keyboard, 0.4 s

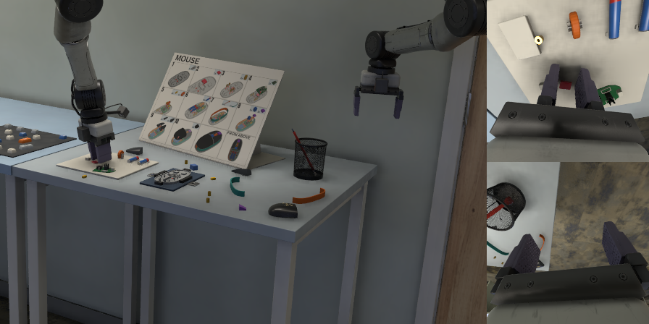R 371 345 1792, 0 100 0, 100 0 -8, 94. L -352 517 1820, 15 98 13, 65 0 -76, 27. Base. Camera 542, 2 27 96, 100 -6 0

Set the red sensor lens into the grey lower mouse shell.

L> f1 l1 x27
